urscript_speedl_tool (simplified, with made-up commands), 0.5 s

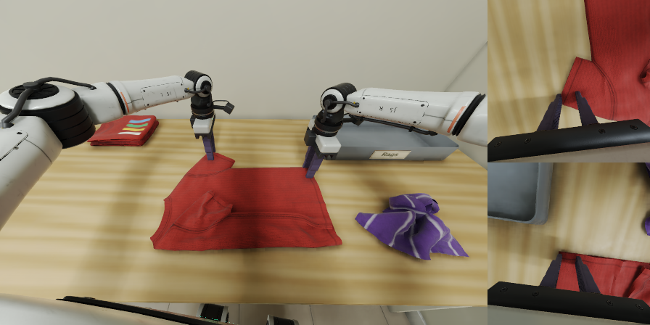R 228 436 389, 0 100 0, -1 0 -100, 34. L -126 435 476, 0 100 0, -1 0 -100, 34. Base. Head 9 46. Camera 450, 0 72 70, 100 0 0

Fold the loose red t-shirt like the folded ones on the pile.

right: speedl(in_tool([0.000, 0.000, 0.000, 0.00, 0.00, 0.00]), a=5)
right: rq_move(199)
left: speedl(in_tool([0.000, 0.000, 0.000, 0.01, 0.00, 0.00]), a=5)
left: rq_move(202)
set_base([0.000, 0.000, 0.000])
set_head([0.00, 0.00])
